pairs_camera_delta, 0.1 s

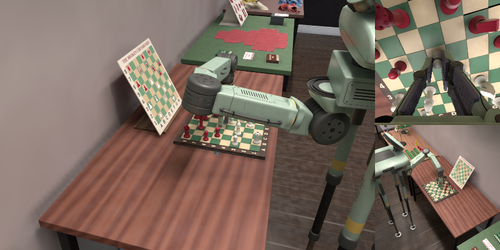R 143 -21 1329, -1 85 53, 52 -45 73, 15. Base. Camera 731, 1 -85 -53

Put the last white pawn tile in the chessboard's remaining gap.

position x=+0 y=+1 z=+1 rotation rx=+0.1 ry=+0.0 rz=+0.0 grip=+15
